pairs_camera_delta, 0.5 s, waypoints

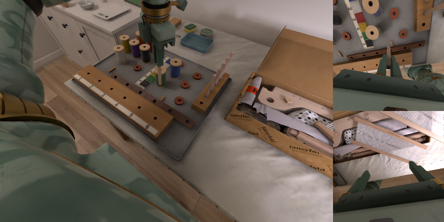R 583 79 115, 0 54 84, 81 50 -32, 110. L -26 -162 424, -1 54 84, 48 74 -47, 11. Base. Head 36 57. Camera 462, 0 -54 -84

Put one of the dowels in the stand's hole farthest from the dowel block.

R: position x=+0 y=+0 z=+0 rotation rx=+0.0 ry=+0.1 rz=+0.0 | L: position x=-192 y=-54 z=+38 rotation rx=-0.4 ry=-3.2 rz=-3.8 grip=-11 | base forward=+0 left=+0 turn_left=+0.0
